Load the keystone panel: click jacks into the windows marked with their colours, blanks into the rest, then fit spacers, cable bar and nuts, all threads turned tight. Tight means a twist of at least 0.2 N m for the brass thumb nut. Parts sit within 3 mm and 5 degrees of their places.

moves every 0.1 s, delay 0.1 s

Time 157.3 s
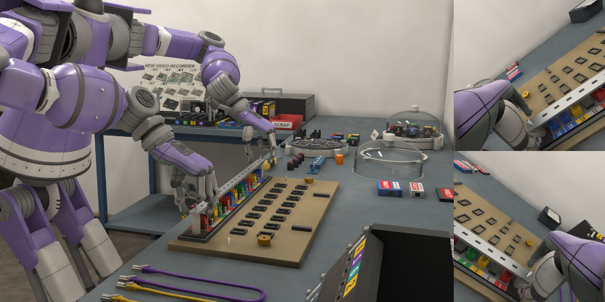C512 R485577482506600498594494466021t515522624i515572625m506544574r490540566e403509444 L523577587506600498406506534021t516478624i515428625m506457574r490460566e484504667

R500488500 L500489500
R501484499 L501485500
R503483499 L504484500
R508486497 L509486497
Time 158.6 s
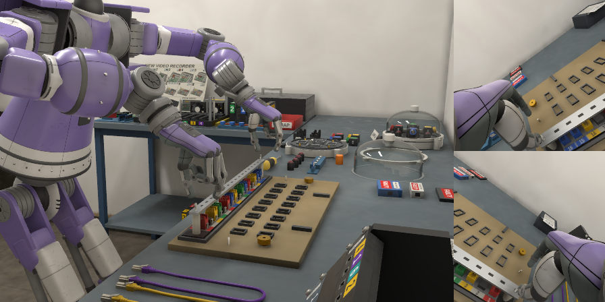C512 R489568480506600498594494466021t515522624i515572625m506544574r490540566e404506444 L527568586506600498406506534022t516479624i515427626m506457575r490460566e485501667

Lt500529498i507474498m498445545
Lt501521497i506482497m500446529
Lm502460508
Lt500504499i502497499m502483500
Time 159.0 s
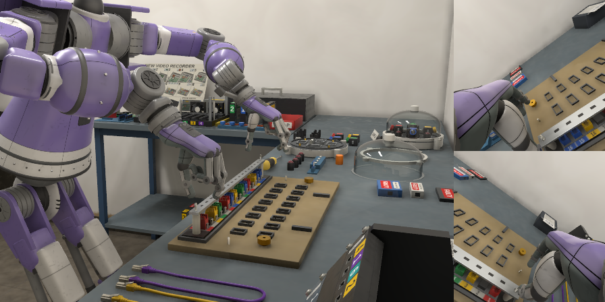C512 R489568480506600498594494466021t515522624i515572625m506544574r490540566e404506444 L527568586506600498406506534089t515508624i522397625m504411626r490460566e485501667

hold
hold
Rt500497501i500505501m499500504
Rt500486502i501516502m499503521
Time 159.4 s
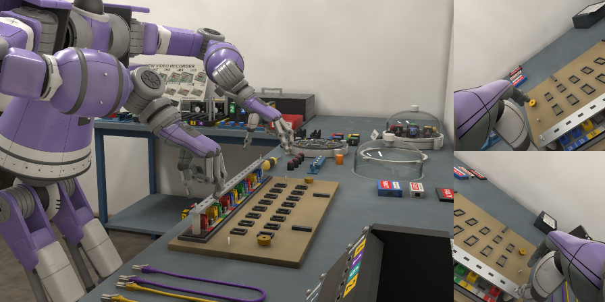C512 R489568480506600498594494466021t515522624i515572625m506544574r490540566e404506444 L527568586506600498406506534096t515512623i524396625m506394626r490460566e485501667

Rt500475501i503523501m498524542
Rt501471498i507525498m500555544
Rt501479497i506519497m501550529
Ri505510497m502536507
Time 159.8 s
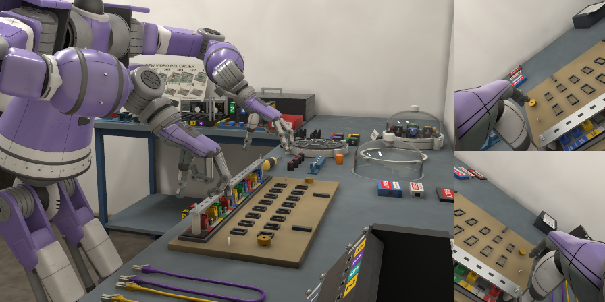C512 R489568480506600498594494466080t515494625i520599626m505579623r490540566e404506444 L527568586506600498406506534096t515512623i524396625m506394626r490460566e485501667

Ri503504499m501517500
hold
Rm500505500
hold
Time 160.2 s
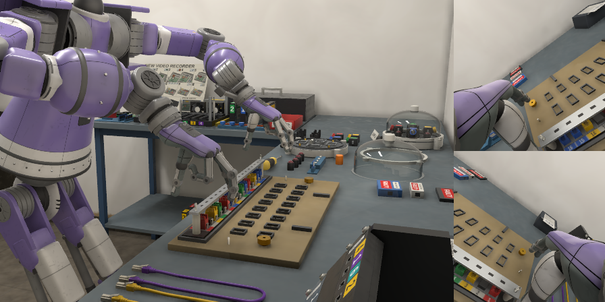C512 R489568480506600498594494466096t515488623i524606624m506606625r490540566e404506444 L527568586506600498406506534096t515512623i524396625m506394626r490460566e485501667

Rt500508501i500497501m500497500 Lt500498501i500503501m500502500
R501500500500498500500t499513501i500492501m500491500 Lt500492501i500509500m500508499
R503499499500495500500t499516501i500488501m500488500 L501500500t500488501i500512500m500511499
R505499498500493500500t500513500i500488500m500488500 L503500499t500487501i500510500m500512500
R506499498500491500500t500513500i500489500m500488500 L504500498500501500500i500510500m500513501
